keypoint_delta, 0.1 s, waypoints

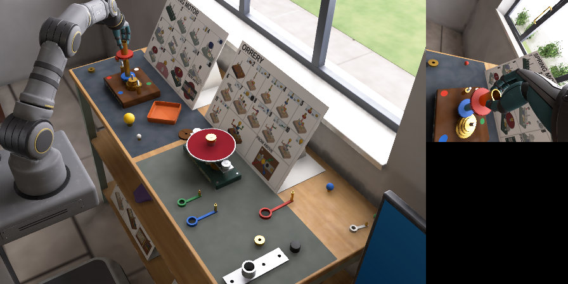R -320 857 1491, 0 100 0, 30 0 95, 19, tips 13 23 104, 20 54 105, 6 55 106. Base. Camera 1043, 0 66 75, 100 0 0

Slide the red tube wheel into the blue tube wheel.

R500503500505500516496500487t501514496i499494498m500492497 B500501500
